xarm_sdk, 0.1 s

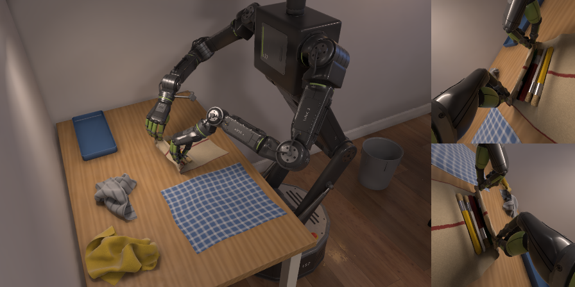R 522 -147 838, 28 4 -96, 60 77 21, 0, tips 17 39 122, 22 51 126, 3 44 124, -13 47 122, -27 49 109. L 495 19 840, 29 5 -96, -85 47 -23, 0, tips 11 -43 125, 22 -47 125, 1 -50 126, -12 -47 122, -28 -49 109. Base. Camera 771 1011 1672, -31 -73 -60, -91 42 -4
right.set_servo_cartesian([522.4, -147.4, 837.5, 167.5, 11.1, 139.8])
right.set_gripper_position(0)
right.move_thumb(16.8, 39.2, 122.3)
right.move_index(22.0, 50.5, 125.7)
right.move_middle(2.9, 44.5, 124.4)
right.move_ring(-12.8, 46.7, 121.7)
right.move_little(-27.4, 49.1, 109.5)
left.set_servo_cartesian([494.9, 19.3, 840.5, -166.4, 10.6, -116.4])
left.set_gripper_position(0)
left.move_thumb(11.2, -42.7, 124.6)
left.move_index(22.3, -47.2, 124.7)
left.move_middle(1.3, -50.3, 126.0)
left.move_ring(-12.5, -46.6, 121.9)
left.move_little(-28.0, -49.0, 109.2)
base.move(0.0, 0.0, 0.0)

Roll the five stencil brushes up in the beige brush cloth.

right.set_servo_cartesian([509.7, -150.6, 831.7, 165.2, 12.8, 139.6])
right.move_thumb(18.5, 65.1, 109.7)
right.move_index(18.7, 31.4, 116.5)
right.move_middle(5.2, 37.6, 120.4)
right.move_ring(-12.6, 47.0, 121.7)
right.move_little(-27.3, 49.1, 109.5)
left.set_servo_cartesian([481.9, 16.8, 834.1, -164.2, 12.3, -116.0])
left.set_gripper_position(2)
left.move_thumb(19.2, -77.8, 106.2)
left.move_index(18.2, -29.7, 116.1)
left.move_middle(4.8, -38.8, 120.0)
left.move_ring(-12.5, -47.0, 121.9)
left.move_little(-27.9, -49.7, 109.2)
